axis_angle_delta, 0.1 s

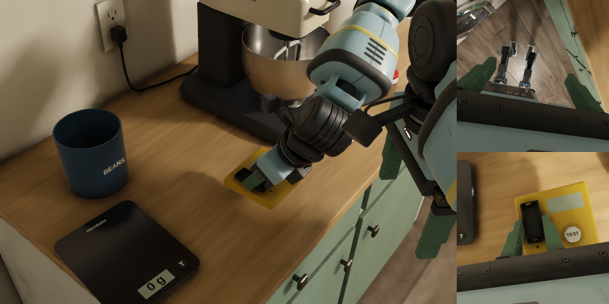R 483 -353 96, 41 -40 -82, -69 -72 0, 30. L 358 -71 304, 0 0 -100, 0 -100 0, 110. Camera 595 307 723, -7 -76 -65, -100 9 0

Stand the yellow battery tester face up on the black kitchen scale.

right position: 4.3 1.9 0.1; rotation: 0.00 0.00 1.00 9.0; gripper: 0.0
left position: 0.1 0.0 0.0
